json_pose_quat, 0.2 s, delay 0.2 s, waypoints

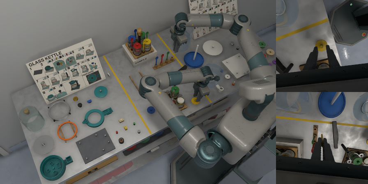R 672 -234 949, 1 0 -100, -96 29 0, 6. L 369 -125 837, -1 0 -100, -91 43 1, 30. Base. Camera 12 711 2291, 38 -35 -86, -68 -73 0
{"right": {"position": [0.672, -0.234, 0.949], "rotation": [0.004, -0.597, 0.802, 0.000], "gripper": 0.006}, "left": {"position": [0.369, -0.125, 0.837], "rotation": [0.003, 0.536, -0.844, -0.004], "gripper": 0.030}, "base": [0.000, 0.000, 0.000]}

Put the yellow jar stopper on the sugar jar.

{"right": {"position": [0.652, -0.221, 0.964], "rotation": [0.002, -0.589, 0.808, 0.001], "gripper": 0.000}, "left": {"position": [0.369, -0.125, 0.838]}}
